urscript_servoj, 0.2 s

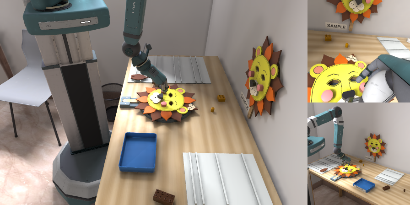R joints -60 66 124 -44 39, 240 381 104, -29 25 -92, 86 49 -14, 24, tips 15 20 124, 15 74 125, 6 43 74. Torso joints 834. Base. Camera 1035 75 695, -74 25 -62, 32 95 0
servoj([-1.0508, 1.1444, 2.1673, -0.7728, 0.6797])
rq_move(192)
set_thumb([0.015, 0.020, 0.124])
set_index([0.015, 0.074, 0.125])
set_middle([0.006, 0.043, 0.074])
set_torso([0.834])
set_base([0.000, 0.000, 0.0000])

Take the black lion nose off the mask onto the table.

servoj([-1.0552, 1.1459, 2.1685, -0.7780, 0.6836])
rq_move(191)
set_index([0.016, 0.074, 0.125])
set_middle([0.006, 0.043, 0.075])
